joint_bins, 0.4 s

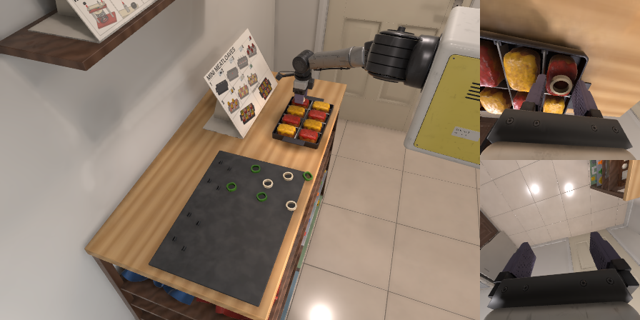R joints 104 8 -89 65 -79 98 -121, 597 5 520, 0 0 -100, 0 100 0, 94. L joints 63 5 106 66 112 67 16, 450 583 63, 1 1 -100, 100 9 1, 47. Torso joints 632. Base. Camera -783 179 992, 60 36 -72, 47 -88 -5

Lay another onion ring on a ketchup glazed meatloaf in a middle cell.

128 128 128 129 128 128 128 255 137 111 131 185 136 142 90 153 128 128 128 128
